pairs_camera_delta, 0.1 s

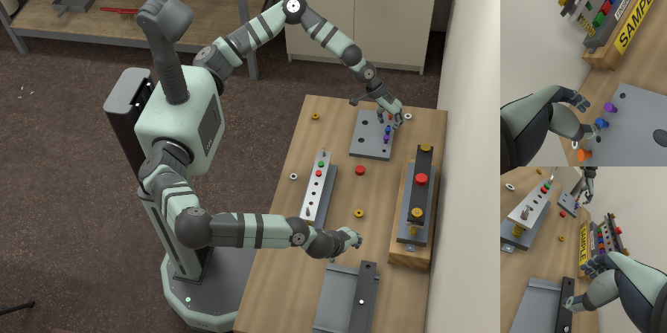R 240 220 1456, 12 61 79, 72 -60 35, 58, tips 13 4 105, 17 74 105, 3 75 106, -10 75 102. L 450 -142 1794, 13 60 79, -85 -35 40, 32, tips 12 -17 105, 20 -62 105, 5 -62 105, -8 -34 56. Base. Camera 1461, -13 -61 -78

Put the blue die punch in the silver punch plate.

R: position x=+0 y=+0 z=+0 grip=+1 thumb thumb_x=+0 thumb_y=+0 thumb_z=+0 index index_x=+0 index_y=+0 index_z=+0 middle middle_x=+0 middle_y=+0 middle_z=+0 ring ring_x=+0 ring_y=+0 ring_z=+0 | L: position x=+3 y=-7 z=+9 rotation rx=-0.3 ry=+0.2 rz=-0.1 grip=+1 thumb thumb_x=+0 thumb_y=+0 thumb_z=+0 index index_x=+0 index_y=+0 index_z=+0 middle middle_x=+0 middle_y=+0 middle_z=+0 ring ring_x=+0 ring_y=+0 ring_z=+0 | base forward=+0 left=+0 turn_left=+0.0
